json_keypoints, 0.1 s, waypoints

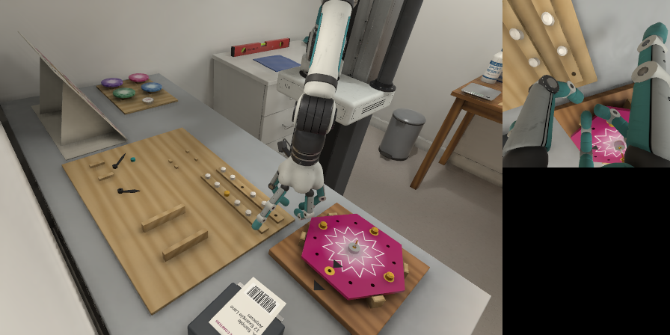R 522 332 866, 0 1 -100, -28 96 1, 24, tips 0 -20 133, 109 -36 132, 12 17 132, -12 16 133, -112 -36 129. Base. Camera 975 635 1378, -56 -57 -60, -75 65 8
{"arm": {"points": [522.2, 331.1, 985.8, 528.3, 310.5, 865.6, 515.9, 353.0, 865.9], "thumb": [0.0, -20.1, 132.5], "index": [109.5, -35.9, 132.2], "middle": [11.8, 16.5, 132.1], "ring": [-11.7, 16.2, 132.6], "little": [-112.3, -36.5, 129.5]}, "base": [0.0, 0.0, 0.000]}

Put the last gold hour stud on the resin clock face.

{"arm": {"points": [525.5, 311.5, 987.0, 534.8, 291.7, 866.9, 516.3, 331.9, 867.0], "thumb": [0.0, -20.0, 132.5], "index": [112.0, -36.9, 128.9], "middle": [12.0, 16.2, 132.2], "ring": [-12.0, 17.1, 132.7], "little": [-111.4, -36.4, 130.3]}, "base": [-0.1, -0.3, 0.000]}
